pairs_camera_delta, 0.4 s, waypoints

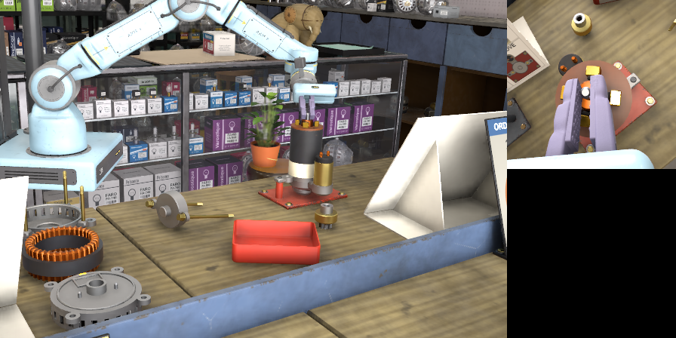R 128 -136 1533, 1 79 -62, -100 -3 -5, 9. Base. Camera 527, 3 -96 -29

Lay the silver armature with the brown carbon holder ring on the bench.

position x=-9 y=-120 z=-35 rotation rx=-0.3 ry=+1.2 rz=+0.4 grip=-9 | base forward=+0 left=+0 turn_left=+0.0
